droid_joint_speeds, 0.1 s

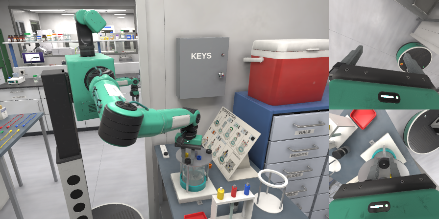R joints 100 97 -120 126 -103 75 163, 356 -485 208, 0 0 -100, -74 68 0, 27. L joints 7 64 -8 86 64 -88 0, 482 627 131, 0 0 -100, 0 -100 0, 110. Torso joints 825. Base. Camera -71 -1137 736, 41 84 -35, 90 -44 -2

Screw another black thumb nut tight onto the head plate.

[0.41, 0.05, -0.37, -0.01, 0.00, 0.05, -1.87, 0.62, -0.02, 0.00, 0.01, 0.01, 0.00, 0.01, 0.00, 0.00, 0.002, 0.000, 0.000, 0.00]
